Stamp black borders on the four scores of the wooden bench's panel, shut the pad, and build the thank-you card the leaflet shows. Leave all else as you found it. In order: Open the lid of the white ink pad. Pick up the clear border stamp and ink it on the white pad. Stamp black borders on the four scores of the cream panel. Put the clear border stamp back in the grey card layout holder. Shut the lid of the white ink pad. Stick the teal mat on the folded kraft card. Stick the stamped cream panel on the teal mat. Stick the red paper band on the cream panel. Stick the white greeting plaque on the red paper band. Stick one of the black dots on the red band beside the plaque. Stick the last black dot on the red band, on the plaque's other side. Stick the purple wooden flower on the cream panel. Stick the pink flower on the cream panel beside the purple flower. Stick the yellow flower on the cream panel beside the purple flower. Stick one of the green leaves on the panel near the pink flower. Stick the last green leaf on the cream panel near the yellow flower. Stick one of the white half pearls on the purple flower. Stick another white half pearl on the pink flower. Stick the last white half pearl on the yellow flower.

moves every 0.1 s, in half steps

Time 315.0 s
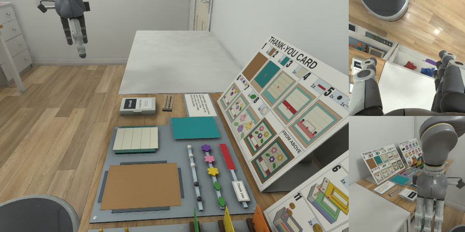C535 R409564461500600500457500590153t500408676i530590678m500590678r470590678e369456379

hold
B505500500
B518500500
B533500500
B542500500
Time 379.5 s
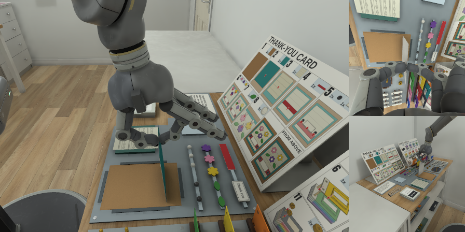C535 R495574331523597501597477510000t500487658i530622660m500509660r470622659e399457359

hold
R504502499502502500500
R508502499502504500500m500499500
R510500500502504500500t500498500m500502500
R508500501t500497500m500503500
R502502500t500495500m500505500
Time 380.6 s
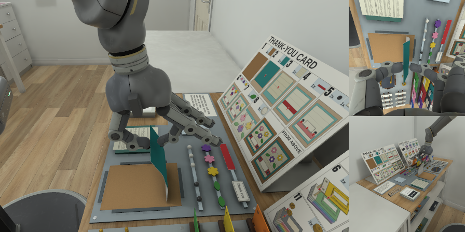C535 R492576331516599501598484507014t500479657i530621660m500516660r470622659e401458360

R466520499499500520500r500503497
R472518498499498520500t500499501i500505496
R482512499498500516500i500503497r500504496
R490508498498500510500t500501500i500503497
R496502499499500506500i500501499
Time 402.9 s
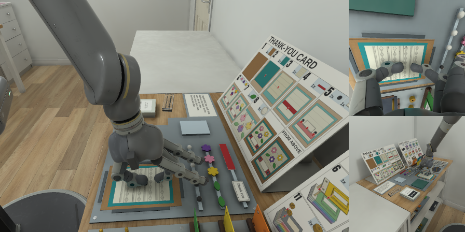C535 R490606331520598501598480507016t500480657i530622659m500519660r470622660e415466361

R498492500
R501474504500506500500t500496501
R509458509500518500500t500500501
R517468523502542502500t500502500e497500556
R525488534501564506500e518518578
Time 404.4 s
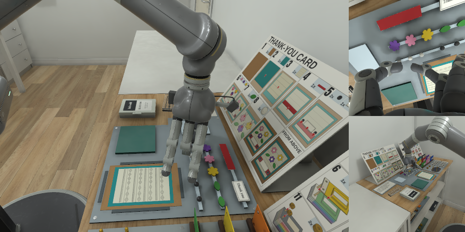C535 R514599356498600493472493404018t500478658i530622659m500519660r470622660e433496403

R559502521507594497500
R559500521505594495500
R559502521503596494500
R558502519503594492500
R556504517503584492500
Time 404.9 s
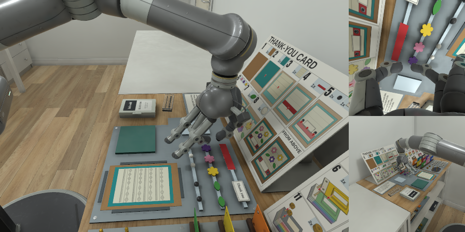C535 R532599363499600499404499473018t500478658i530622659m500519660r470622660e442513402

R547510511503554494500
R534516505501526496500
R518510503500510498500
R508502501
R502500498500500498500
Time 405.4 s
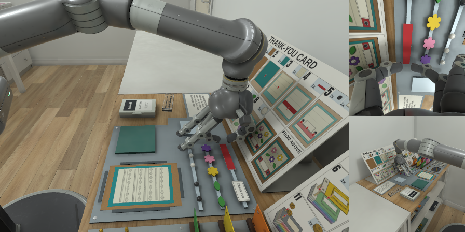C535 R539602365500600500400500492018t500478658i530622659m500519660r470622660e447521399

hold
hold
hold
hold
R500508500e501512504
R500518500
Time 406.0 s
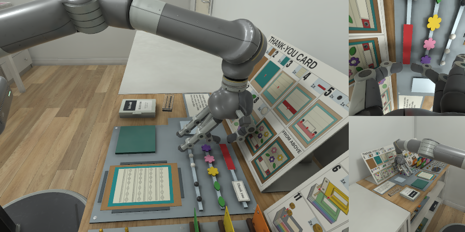C535 R539602364501600500400501492018t500478658i530622659m500519660r470622660e447522400

R500518502
R500512500
R498508500
R500506500
R500502500
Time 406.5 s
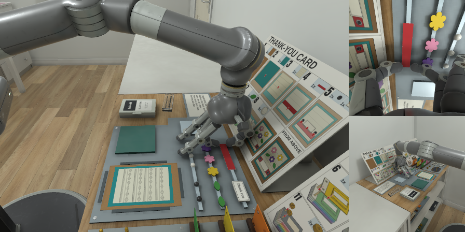C535 R539606365501600500400501492018t500478658i530622659m500519660r470622660e447524400

hold
hold
Rt500505500i500503497m500496500r500503497
hold
Rm500495500
Rt500499500i500503497m500495500
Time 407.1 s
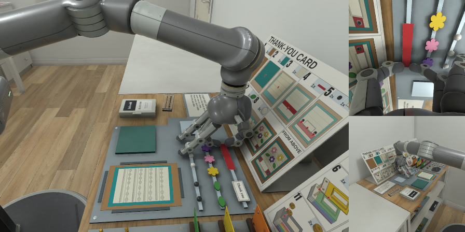C535 R539606364501600500400501492010t500482658i530621660m500515660r470621661e447524400

Rm500495500
Rm500495500
Rt500501499m500499499
Ri500501499m500499499r500501499
Rt500503499i500499500m500498499r500499500
R500498500i500499501r500499501
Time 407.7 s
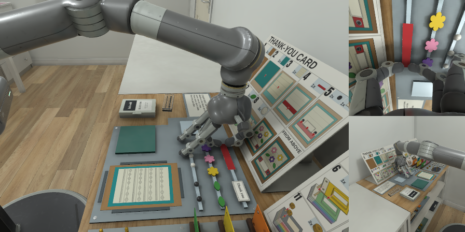C535 R539606364501600500400501492008t500481658i530617664m500512660r470617663e447524400

R500496500
R500492500i500502498r500502498
R500486500i500501499r500501499
R500482500m500497499
R492472497t500503499i500497502r500497502
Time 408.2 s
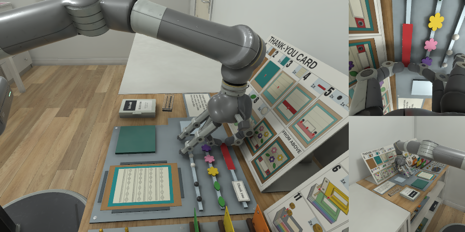C535 R539604364500600500400500492008t500482659i530618663m500512661r470618662e447523400

R475460492
R448466484t500504498i500497502m500496498r500497502
R425490476i500497502r500497502
R408500467
R397500462
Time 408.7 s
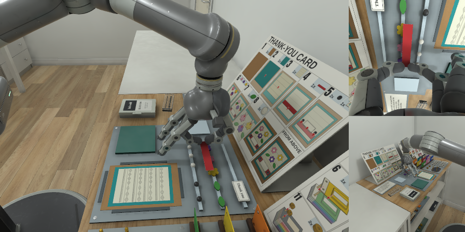C535 R520598358502600500400502492007t500482658i530613666m500512661r470613666e438511408

R391500459e458460534
R389502460499500504500
R389502460
R391502459
R393502459
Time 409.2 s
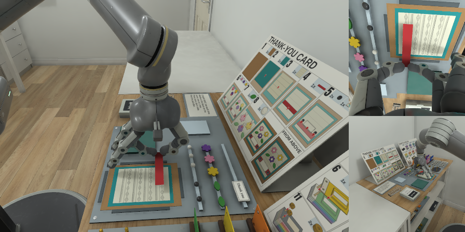C535 R493599348502600500400502492007t500482658i530613666m500512661r470613666e426498415

R397502462
R416508469
R448518480
R475522490
R488514496
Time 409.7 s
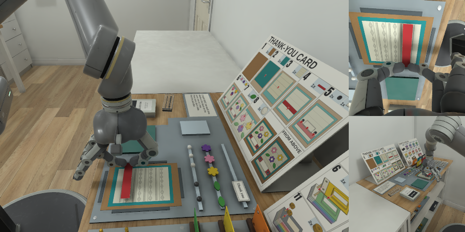C535 R474602341501600500400501492007t500482658i530613666m500512661r470613666e421492415

R494506497
hold
hold
hold
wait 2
R498506500
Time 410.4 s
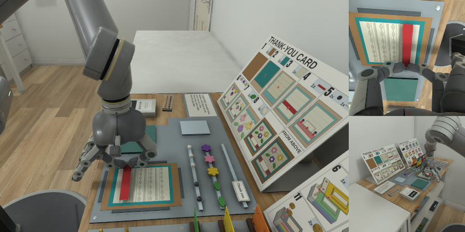C535 R473602341500600500400500492007t500482658i530613666m500512661r470613666e422493415

R496512497500498502500
R498512498502498500500
R500510500506498499500
R500508500514500502500
R501506496520500503500
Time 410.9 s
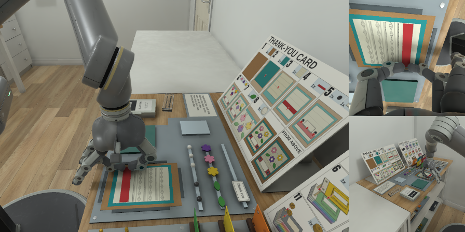C535 R473605341499600505400500491007t500483658i530613666m500512661r470613666e425493411

R501504496520500501500
R501500496516500500500
R500502498510500502500
hold
hold
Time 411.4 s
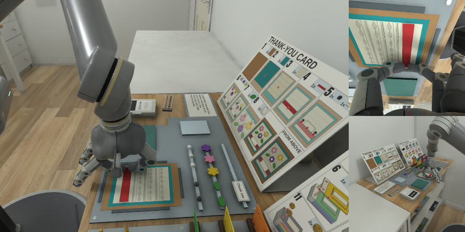C535 R473606340498598517400500491007t500483658i530613666m500512661r470613666e429490402

Rm500496498
Rt500500499i500503498m500500499r500503498
Rt500496500i500508494m500506499r500508494
Rt500493501i500511491m500510500r500511491
Rt500492501m500511500
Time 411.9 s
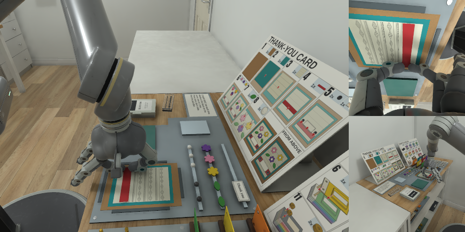C535 R473606340498598517400500491008t500482656i530620661m500514658r470620661e429490402

Rt500491502m500512502
Rt500494501m500510502
Rt500498501
Rt500499500m500501500
R500496500m500498500
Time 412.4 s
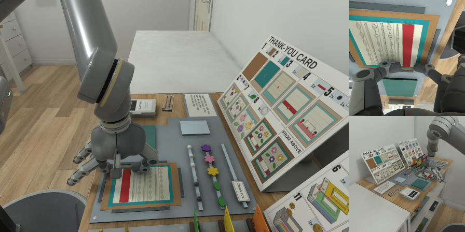C535 R473606340498598517400500491028t500475658i530624657m500526660r470624657e429490402

R500492498m500497500
R508492487494500497500t500501500
R516494474486502496500
R524498461478502497500m500499500
R529504454474502496500
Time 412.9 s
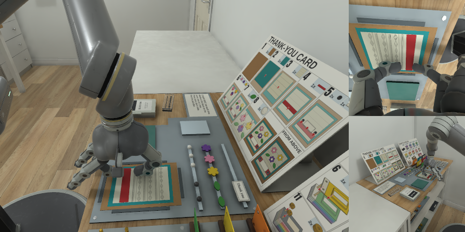C535 R476605334500600508400501492025t500475658i530624657m500523660r470624657e429492405

R519512469482502497500
R506516489
hold
hold
hold
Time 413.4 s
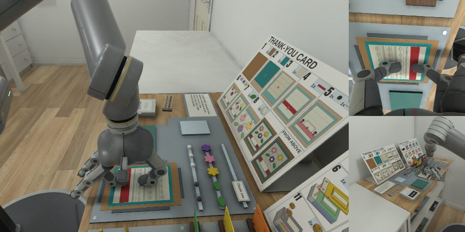C535 R479607330501600500400501493024t500475658i530624657m500522659r470624657e431497407

hold
R500502500
R500498500m500501502
R502492500
R504474501
R510458500
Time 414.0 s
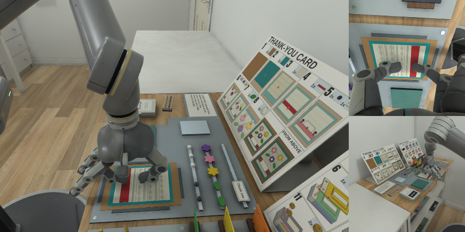C535 R479602330502600500400502493025t500475658i530624657m500523661r470624657e430495407

R533466497m500500499
R561482495
R590494492
R611498489500500498500
R619502488
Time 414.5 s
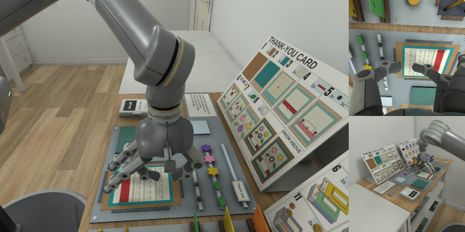C535 R498599329501600500400501493025t500475658i530624657m500523660r470624657e437500401

R621502489e552556451
R619500490501500496500e549558447
R615500490
R603500490
R590502492
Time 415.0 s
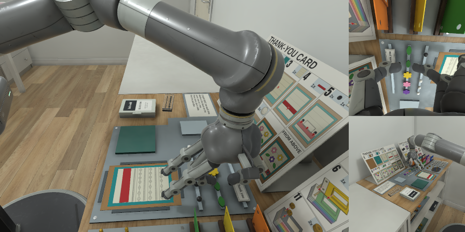C535 R530599326501600500400501493025t500475658i530624657m500523660r470624657e450516383

R568508494
R545514499501498494500
R524510500
R512504500
hold
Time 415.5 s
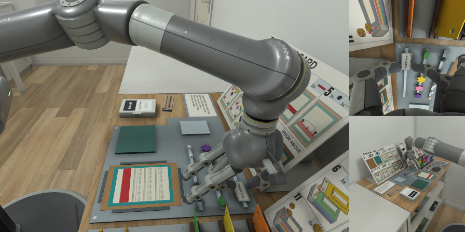C535 R542601325503600500400503492025t500475658i530624657m500523660r470624657e454523374

hold
hold
hold
hold
R500508500
R500514500
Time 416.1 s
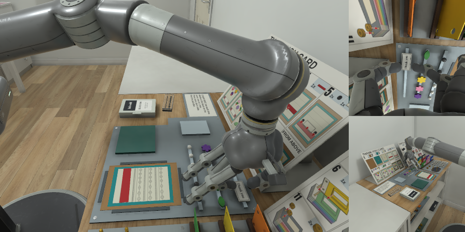C535 R542601325504600500400504492025t500475658i530624657m500523660r470624657e454523374

R502516500
R500512500
R500508500
R500504502
hold
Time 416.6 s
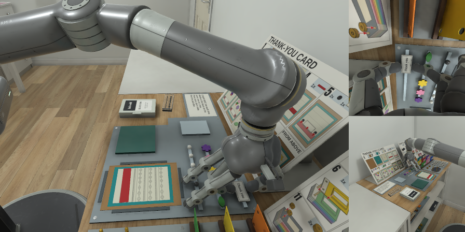C535 R542605325504600500400504492025t500475658i530624657m500523660r470624657e454525374

hold
R500500500
hold
Rt500504500m500496500
Rt500505500m500495500
Rm500495500
Rt500499500m500495500
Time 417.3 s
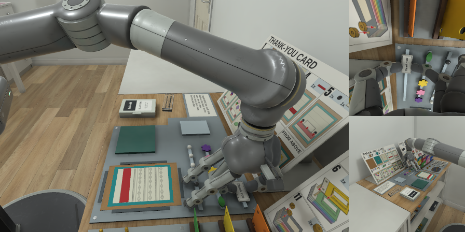C535 R542605325504600500400504492019t500478658i530624657m500519660r470624657e454525374

Rt500500499m500498499
Rt500502498i500495504m500497498r500495504
R500498500i500494505r500493506
R496486499t500503499i500493506m500496499r500493506
R490474498i500494505m500496498r500493505
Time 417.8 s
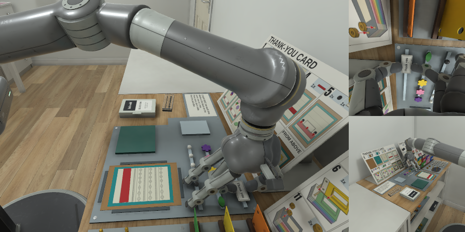C535 R542604325504600500400504492019t500477658i530620661m500519660r470619661e454524375

R471472502i500493505r500492506
R451478503500500502500i500492506r500493505
R426488507i500493504r500494504
R406498508e467454572
R389500509499500504500
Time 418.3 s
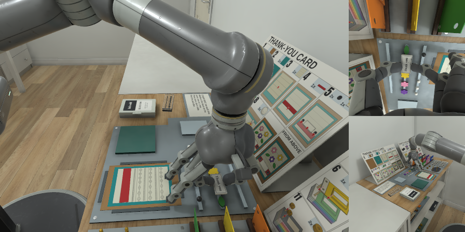C535 R528599326504600500400504492018t500477658i530609669m500519660r470609668e448512388

R381500510
R379500508
R379500510499502506500
R381500510
R383502508
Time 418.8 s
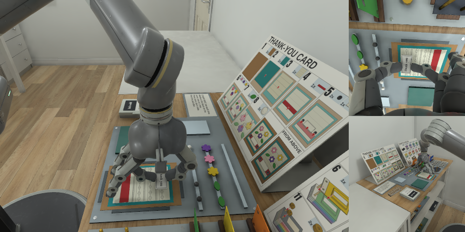C535 R492599329502600500400502493018t500477658i530608669m500519660r470608669e434497403

R400504507e461472528
R422508506499500506500e475486520
R455522503e492500511
R482534499e510514504
R494530499e512516500
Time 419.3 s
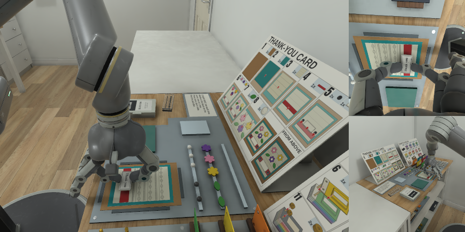C535 R474603330501600500400501493018t500477658i530608669m500519660r470608669e428494408

R498516500e508510499
R498506500e504506501
R500506500e502504500
Re502504498
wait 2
R500502500t500501499m500498499
R500500500t500501500m500499500
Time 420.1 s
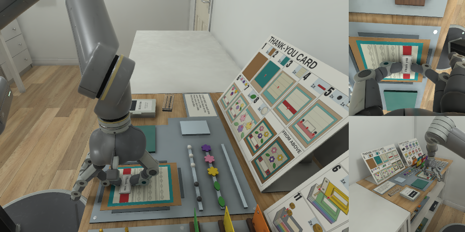C535 R474606330500600500400500493019t500477658i530608669m500519660r470608669e429495408

R500498500t500499500m500501500
R500490500t500497500m500503500
R506472499t500496500m500504500
R516456499t500498500i500506496r500506496
R547468499i500510494m500502500r500511492
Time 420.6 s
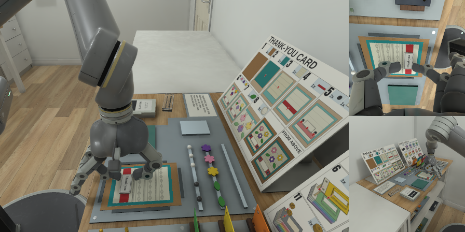C535 R477599330500600500400500493025t500474658i530611667m500522660r470611667e428493408

R579486500502500502500i500510493r500512492
R608498499501498504500i500509493r500509493
R622500497499498504500i500507494r500505496
R622500499500500502500r500503497
R611502499500500502500i500503498
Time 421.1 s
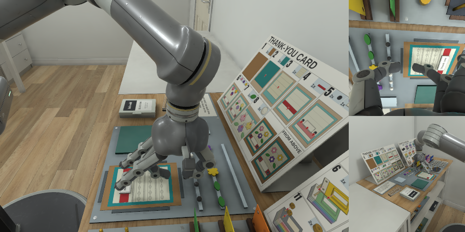C535 R507599330495600499400495493026t500474658i530623658m500523660r470621660e440504398

R579508498r500505496
R544514501
R520510501r500503497
R508506499r500501499
hold
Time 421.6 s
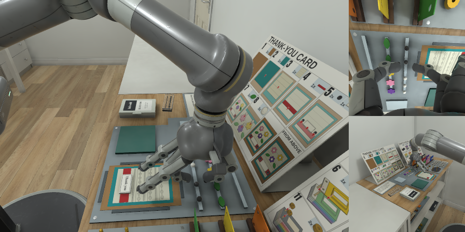C535 R517601329495600499400495492026t500474658i530624657m500523660r470625657e446511392

hold
hold
hold
hold
R500508500t500505500m500495500
R500516500
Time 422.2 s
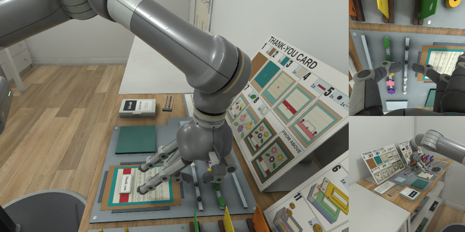C535 R517602329496600499400496492022t500476658i530624657m500521660r470625657e446511392

R500518500t500505500
R500514500t500504500m500495500
R500508500t500503500m500495500
R500504500t500503499m500495500
Rt500504499m500495500
